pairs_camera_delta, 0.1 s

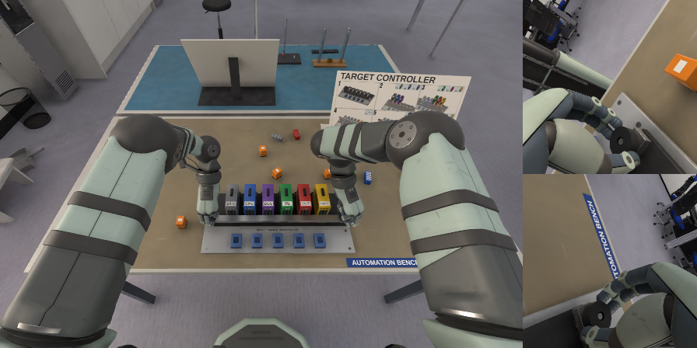R 243 120 683, -6 61 79, 46 72 -52, 25, tips 13 19 105, 20 58 105, 5 57 105, -8 36 46. L -146 120 682, 7 61 79, 6 -80 60, 26, tips 15 -20 105, 20 -59 105, 5 -57 106, -8 -36 47. Base. Head 0 53. Camera 1493, 0 -60 -80

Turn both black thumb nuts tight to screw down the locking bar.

R: position x=+3 y=-7 z=-10 rotation rx=+1.0 ry=-7.2 rz=-9.6 grip=+1 thumb thumb_x=+0 thumb_y=+1 thumb_z=+0 index index_x=+0 index_y=+1 index_z=+0 middle middle_x=+0 middle_y=+0 middle_z=-1 ring ring_x=+0 ring_y=+0 ring_z=+0 | L: position x=-5 y=-7 z=-10 rotation rx=-0.8 ry=-7.6 rz=-9.9 grip=-1 thumb thumb_x=+0 thumb_y=-1 thumb_z=-1 index index_x=+0 index_y=+0 index_z=+0 middle middle_x=+0 middle_y=-1 middle_z=-1 ring ring_x=+0 ring_y=+0 ring_z=+0
